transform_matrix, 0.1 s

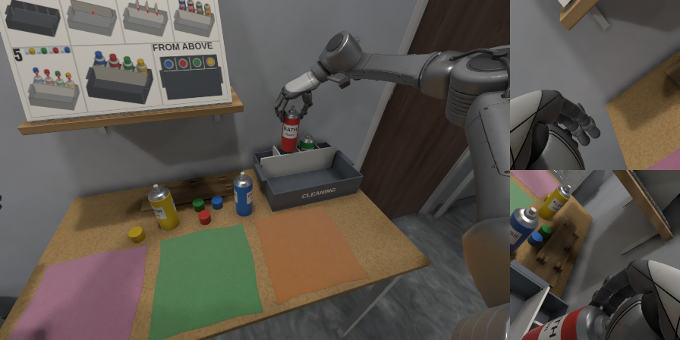R 757 -320 251, 25 -4 -97, 18 98 0, 49, tips 13 18 134, 25 83 135, 6 81 135, -11 75 132. L 489 397 249, -3 14 -99, -99 -15 1, 69, tips 12 -8 134, 25 -93 135, 6 -93 135, -11 -94 131. Base. Head -15 38. Camera 139 -22 546, 76 -20 -62, -26 -97 0
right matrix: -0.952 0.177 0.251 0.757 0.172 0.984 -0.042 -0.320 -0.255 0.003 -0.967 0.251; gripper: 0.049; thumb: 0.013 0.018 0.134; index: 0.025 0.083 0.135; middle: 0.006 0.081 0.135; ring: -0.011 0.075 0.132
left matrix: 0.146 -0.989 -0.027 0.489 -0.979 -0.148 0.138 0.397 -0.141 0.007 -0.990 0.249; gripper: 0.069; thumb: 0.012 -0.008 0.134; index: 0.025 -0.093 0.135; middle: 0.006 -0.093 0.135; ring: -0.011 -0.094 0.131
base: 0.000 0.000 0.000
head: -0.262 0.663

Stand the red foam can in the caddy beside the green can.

right matrix: -0.952 0.166 0.258 0.768 0.160 0.986 -0.042 -0.320 -0.262 0.001 -0.965 0.251; gripper: 0.034; thumb: 0.017 0.056 0.123; index: 0.022 0.057 0.129; middle: 0.006 0.067 0.132
left matrix: 0.146 -0.989 -0.027 0.489 -0.980 -0.148 0.136 0.397 -0.139 0.007 -0.990 0.249
